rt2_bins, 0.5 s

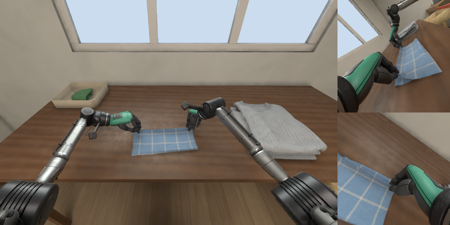R 639 -103 832, -9 20 -98, 99 10 -7, 0, tips 15 39 125, 20 52 126, 4 51 126, -12 47 121, -28 49 109. L 612 151 838, 14 -48 -87, -24 83 -50, 0, tips 13 -40 124, 22 -48 125, 4 -50 127, -13 -47 121, -28 -48 109. Base. Head 0 32. Camera 139 0 1323, 78 0 -62, 0 -100 0

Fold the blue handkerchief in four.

0 128 128 127 128 128 128 254 128 128 128 128 128 128 128 128 128 128 128 128 128 128 128 128 128 127 128 128 128 255 128 128 128 128 128 128 128 128 128 128 128 128 128 128 128 128 128 128 128 128
